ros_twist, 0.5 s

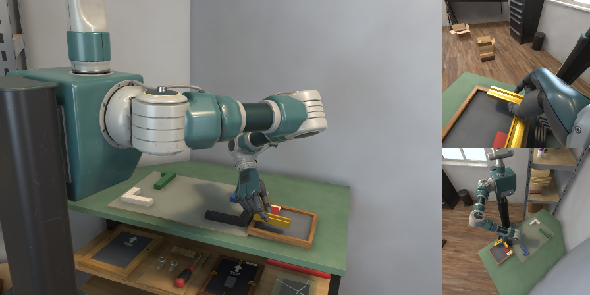R 446 -213 919, 11 -52 -85, -98 -22 1, 10, tips 16 30 124, 15 65 125, 7 45 63, -10 43 56, -22 41 51. Base. Camera -389 -577 1428, 80 50 -33, 54 -84 3

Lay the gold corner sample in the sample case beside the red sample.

twist: {linear: {x: 0.002, y: -0.001, z: -0.024}, angular: {x: 0.00, y: 0.02, z: 0.05}}
gripper: {position: 0.000}
thumb: {thumb_x: 0.000, thumb_y: 0.000, thumb_z: 0.000}
index: {index_x: 0.000, index_y: 0.000, index_z: 0.000}
middle: {middle_x: 0.000, middle_y: 0.000, middle_z: 0.000}
ring: {ring_x: 0.000, ring_y: 0.000, ring_z: 0.000}
little: {little_x: 0.000, little_y: 0.000, little_z: 0.000}
cmd_vel: {linear: {x: 0.000, y: 0.000}, angular: {z: 0.000}}
